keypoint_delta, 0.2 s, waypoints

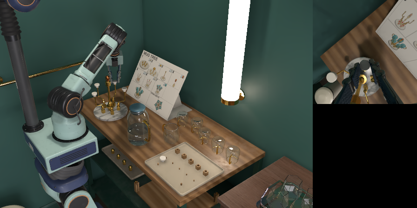R -260 914 1857, -7 97 22, 98 2 22, 28. Base. Camera 1894, -1 51 86, 100 2 0

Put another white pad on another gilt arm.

R500504500508500502492500498
